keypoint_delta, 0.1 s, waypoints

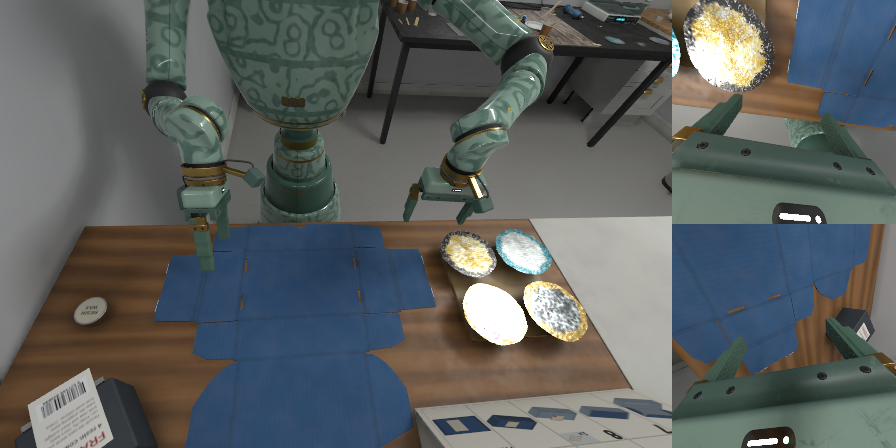R -179 471 301, 5 87 -50, 8 -50 -86, 110. L 254 483 412, 0 100 0, -100 0 0, 110. Base. Camera 1395, 7 79 61, 100 -8 0

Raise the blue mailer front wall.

R490514483501479464495518533 L495509478540501500460500499 B500500501
